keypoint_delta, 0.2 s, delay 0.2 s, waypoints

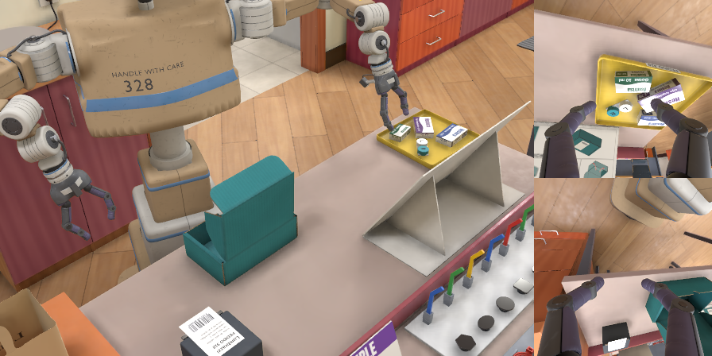R -440 931 1097, 34 94 -4, 70 -23 68, 54, tips 0 -36 146, 0 35 147. L 333 972 1569, 31 92 -23, 59 0 81, 80, tips 0 49 146, 0 -48 147. Base. Camera 1846, -3 60 80, 100 5 0

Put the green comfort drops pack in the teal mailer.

R500500501503498502498500495t500500500i500500501 L513513521504499504498500497t500500500i500500500 B500500500
